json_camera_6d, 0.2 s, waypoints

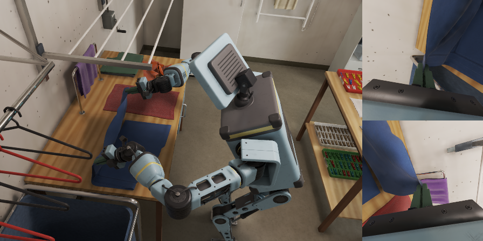R -284 -156 1525, -95 14 28, -29 -73 -61, 2. L -379 188 1294, -88 28 39, 47 68 56, 3. Base. Camera 1994, 6 -72 -69
{"right": {"position": [-0.284, -0.156, 1.525], "rotation": [-0.124, 0.665, -0.736, -0.290, -0.734, -0.614], "gripper": 0.002}, "left": {"position": [-0.379, 0.188, 1.294], "rotation": [0.114, -0.674, 0.730, 0.468, 0.685, 0.559], "gripper": 0.003}, "base": [0.000, 0.000, 0.000]}

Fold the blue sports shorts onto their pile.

{"right": {"position": [-0.260, -0.150, 1.527], "rotation": [-0.123, 0.664, -0.737, -0.305, -0.732, -0.609], "gripper": 0.001}, "left": {"position": [-0.363, 0.191, 1.294], "rotation": [0.113, -0.673, 0.731, 0.468, 0.685, 0.559], "gripper": 0.000}, "base": [0.000, 0.000, 0.000]}
